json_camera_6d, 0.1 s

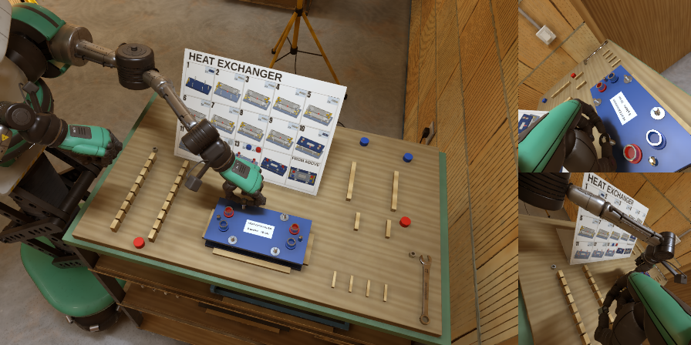R -354 -26 883, -4 59 81, 94 -25 23, 2, tips 17 34 106, 18 57 108, 7 45 63, -10 43 56, -22 42 51. L -36 75 953, -5 59 81, -96 -24 11, 7, tips 18 -31 107, 18 -61 108, 7 -45 63, -10 -43 56, -22 -42 51. Base. Camera 907, 4 -59 -81
{"right": {"position": [-0.354, -0.026, 0.883], "rotation": [-0.336, -0.769, 0.544, 0.941, -0.251, 0.226], "gripper": 0.002, "thumb": [0.017, 0.034, 0.106], "index": [0.018, 0.057, 0.108], "middle": [0.007, 0.045, 0.063], "ring": [-0.010, 0.043, 0.056], "little": [-0.022, 0.042, 0.051]}, "left": {"position": [-0.036, 0.075, 0.953], "rotation": [-0.258, 0.775, -0.577, -0.965, -0.238, 0.112], "gripper": 0.007, "thumb": [0.018, -0.031, 0.107], "index": [0.018, -0.061, 0.108], "middle": [0.007, -0.045, 0.063], "ring": [-0.010, -0.043, 0.056], "little": [-0.022, -0.042, 0.051]}, "base": [0.000, 0.000, 0.000]}

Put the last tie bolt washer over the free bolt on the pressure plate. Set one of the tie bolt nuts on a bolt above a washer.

{"right": {"position": [-0.354, -0.026, 0.883], "rotation": [-0.336, -0.769, 0.544, 0.941, -0.252, 0.226], "gripper": 0.000, "thumb": [0.017, 0.038, 0.104], "index": [0.019, 0.050, 0.103], "middle": [0.007, 0.045, 0.062], "ring": [-0.010, 0.043, 0.055], "little": [-0.021, 0.042, 0.051]}, "left": {"position": [-0.038, 0.082, 0.959], "rotation": [-0.257, 0.774, -0.579, -0.965, -0.239, 0.108], "gripper": 0.000, "thumb": [0.018, -0.036, 0.103], "index": [0.019, -0.054, 0.105], "middle": [0.007, -0.045, 0.063], "ring": [-0.010, -0.044, 0.055], "little": [-0.022, -0.042, 0.051]}, "base": [0.000, 0.000, 0.000]}
